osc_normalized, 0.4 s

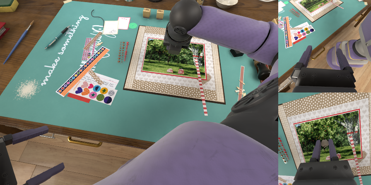R 348 -342 42, 29 -33 -90, -76 -65 0, 21. L 248 75 104, 3 -84 -55, -99 3 -11, 68. Camera 119 -39 394, 39 -28 -88, -58 -81 0

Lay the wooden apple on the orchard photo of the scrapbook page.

[-0.082, -0.028, -0.118, 0.007, -0.002, 0.023, 0.53, 0.000, 0.000, 0.000, 0.000, 0.000, 0.000, -1.00]
